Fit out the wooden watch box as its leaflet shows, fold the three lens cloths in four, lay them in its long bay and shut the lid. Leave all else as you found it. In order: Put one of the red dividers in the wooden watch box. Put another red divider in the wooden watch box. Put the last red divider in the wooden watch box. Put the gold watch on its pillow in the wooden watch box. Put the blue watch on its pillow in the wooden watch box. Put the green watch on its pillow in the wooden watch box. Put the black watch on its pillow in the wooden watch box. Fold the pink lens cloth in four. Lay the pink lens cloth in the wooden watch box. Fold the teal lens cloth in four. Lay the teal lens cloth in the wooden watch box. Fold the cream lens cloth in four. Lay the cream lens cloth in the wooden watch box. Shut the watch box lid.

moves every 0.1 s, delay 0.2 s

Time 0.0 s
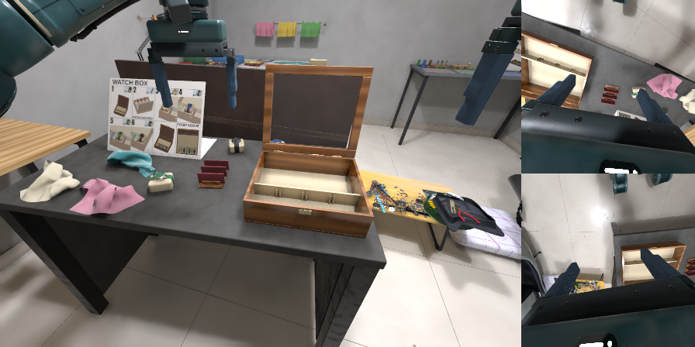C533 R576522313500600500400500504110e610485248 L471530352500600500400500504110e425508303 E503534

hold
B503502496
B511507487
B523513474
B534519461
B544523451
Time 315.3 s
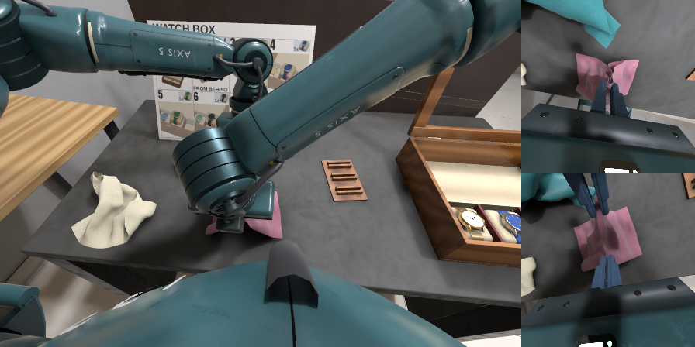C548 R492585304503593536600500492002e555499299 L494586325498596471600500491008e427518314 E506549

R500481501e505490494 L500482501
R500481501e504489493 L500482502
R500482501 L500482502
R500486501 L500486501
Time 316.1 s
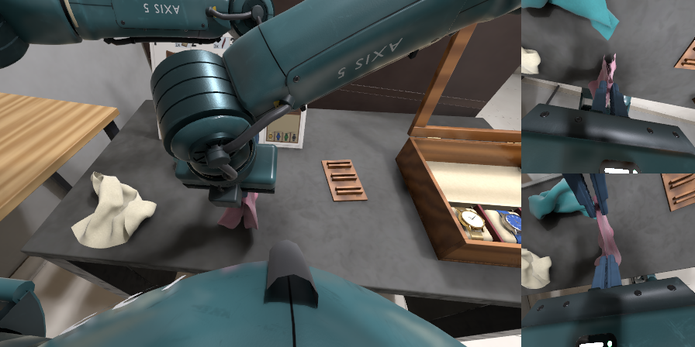C548 R492571305503593536600500492002e559492295 L494571326498596470600500491008e427512312 E506549

hold
hold
hold
hold
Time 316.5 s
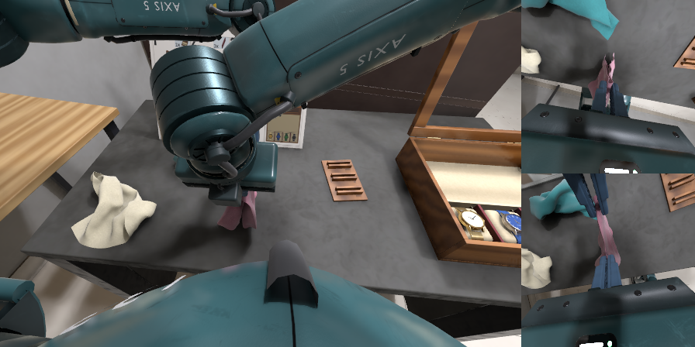C548 R493571305503593536600500492002e559492295 L494571325497596470600500491008e427512312 E506549

hold
hold
hold
R501499500500497500500 L499498500500497500500
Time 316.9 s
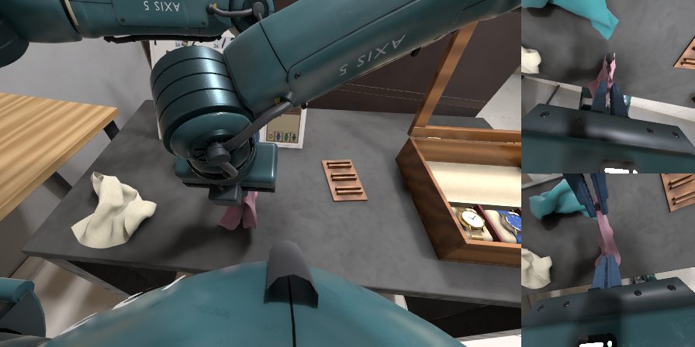C548 R493571305503593536600500492002e559492295 L494571325498596470600500491008e427512312 E506549

R503497501500494500500 L498497500500493500500
R504495502499490500500 L497495500500489500500
R505494503499487500500 L496494500500487500500
R506493504500486500500 L496494500500486500500
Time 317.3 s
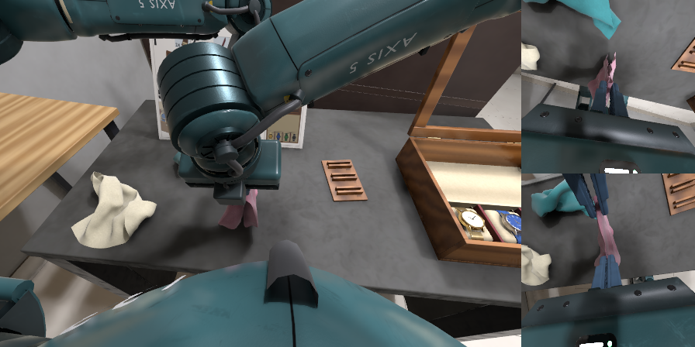C548 R493570305501593536600500498002e561492295 L493570325500596471600500498008e426511312 E506549

R506493504500486500500 L496494500500486500500
R506493503500485500500 L496493500500486500500
R506494503500486500500 L496494500500486500500e490491493
R506494503500486500500 L496494500500486500500e490492493
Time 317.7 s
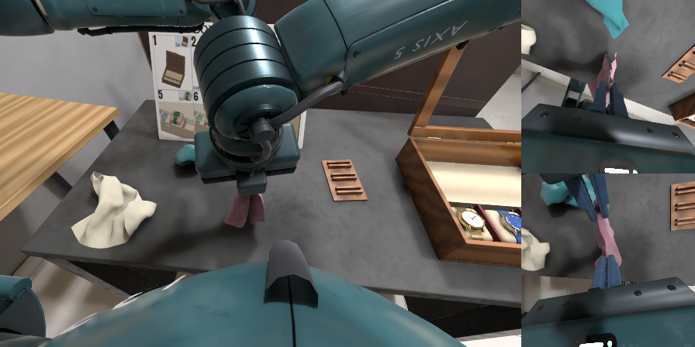C548 R496567306493594535598500519002e569494295 L492568326506596471598500519008e421510310 E506549

R506494503500486499500 L496493500500486500500
R506493503500485500500 L496493500500485500500
R506493502500485500500 L496494500500486500500
R506494503500486500500 L497494500500486500500
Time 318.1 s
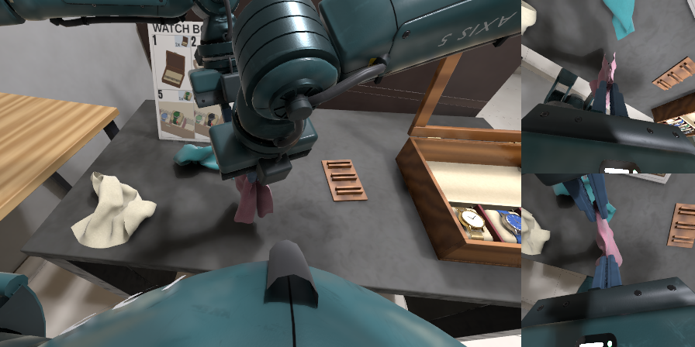C548 R498564308487593533592499539002e577495295 L490565325512596473592500540008e417507307 E506549

R506495504500486500500 L498494500500486500500
R507495506500486500500 L500494500499486500500
R508495507499486499500 L501495500499486500500
R508496508499486499500 L502495499500486500500
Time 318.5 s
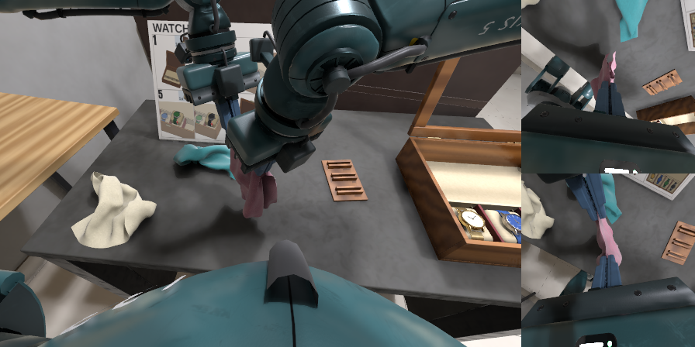C548 R501562309479593529581500558002e585499294 L489562325517596476581500558002e413505305 E506549

R507496508500486500500 L502495499500486500500
R507495508500486500500 L502496499500486500500
R508495508500485500500 L502496499500485500500
R508495507500485500500 L502496499500486500500
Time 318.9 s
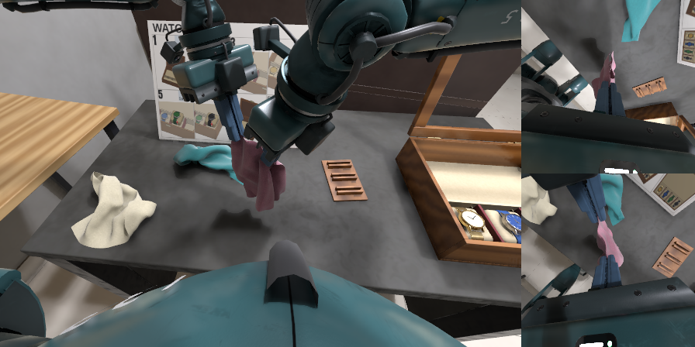C548 R504560313474594524567500574002e592503293 L490560325522595480567500574002e411503303 E506549

R508495507500486500500 L503495499500486500500
R507496508500486500500 L502495499500486500500
R507496508500486500500 L502495499500486500500
R508496507499486500500 L502495499500486500500
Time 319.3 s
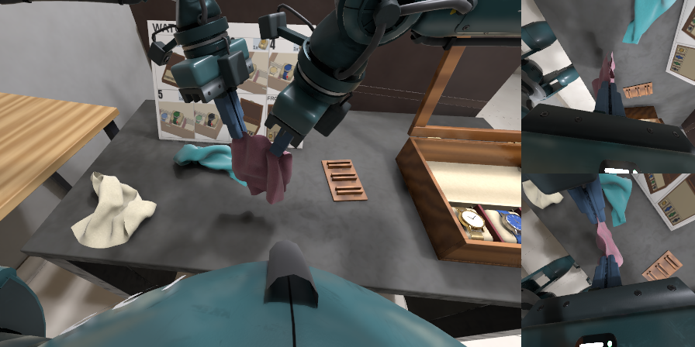C548 R507558316470594518550500586002e597507292 L491558325526596485550500587002e409501301 E506549

R508495507499486500500 L502495499500486500500
R507496507500486500500e504504499 L501496500500487500500
R507496506500488500500 L501497500500488500500
R506497505500491500500 L501497499500491500500
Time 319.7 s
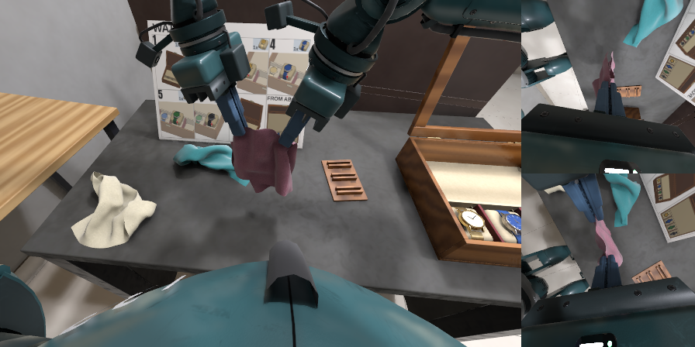C548 R511556319466593511531500595002e600511292 L492556324528596491531500595002e408498298 E506549

R504498504500494500500 L501498500500493500500
R502499502500497499500 L500499500
R501500500500499499500
hold
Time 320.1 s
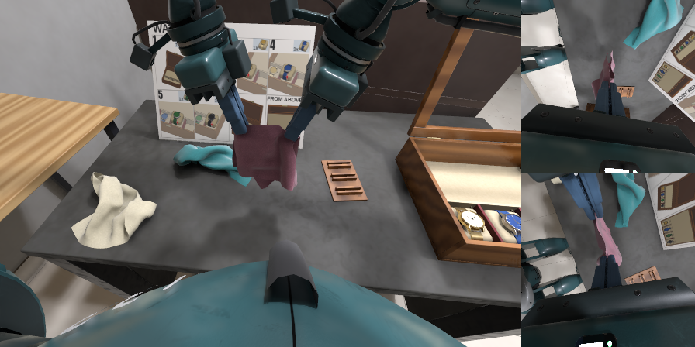C548 R513555321465593507519500598002e601513291 L492555324529595495518500598002e408496297 E506549

hold
hold
hold
hold
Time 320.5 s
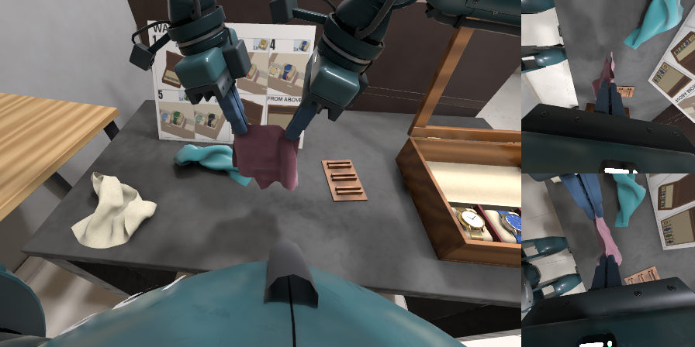C548 R513555321465594507519500598002e601513292 L492555324529595495518500598002e408496296 E506549

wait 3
B500497499
B500493499
B501488498
B501483497
